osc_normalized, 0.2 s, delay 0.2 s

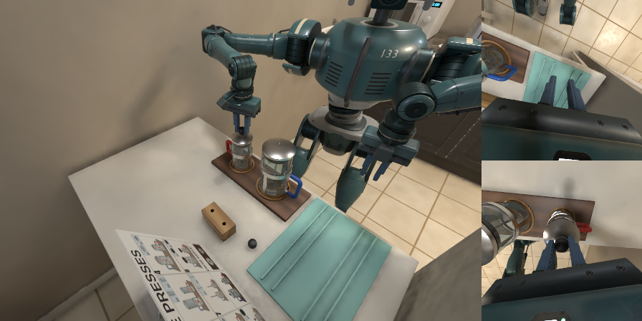R 356 -265 987, 0 0 -100, 11 -99 0, 26. L 348 141 1001, -1 0 -100, 4 100 0, 22. Base. Camera 873 79 1424, -60 -41 -68, -56 83 0

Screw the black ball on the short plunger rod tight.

[0.002, 0.001, -0.030, -0.004, -0.001, -0.714, 0.67, 0.000, 0.000, 0.000, 0.000, 0.000, 0.000, 0.60, 0.000, 0.000, 0.000]
